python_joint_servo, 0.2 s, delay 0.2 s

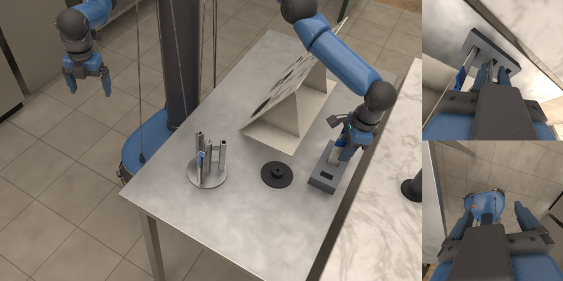R joints -7 1 114 0 -115 7, 426 -175 161, 0 0 -100, 0 -100 0, 94. L joints 42 42 39 5 -84 49, 507 579 88, 1 -11 -99, 100 4 1, 26. Torso joints 803. Base. Camera 1229 249 934, -64 -5 -76, -11 99 3
right.servo_j([-0.116, 0.021, 1.982, 0.000, -2.004, 0.115])
right.gripper.move(0.094)
left.servo_j([0.741, 0.726, 0.675, 0.091, -1.468, 0.857])
left.gripper.move(0.026)
torso.move(0.803)
base.move(0.000, 0.000, 0.000)

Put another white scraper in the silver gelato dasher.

left.servo_j([0.741, 0.728, 0.670, 0.091, -1.466, 0.857])
left.gripper.move(0.000)
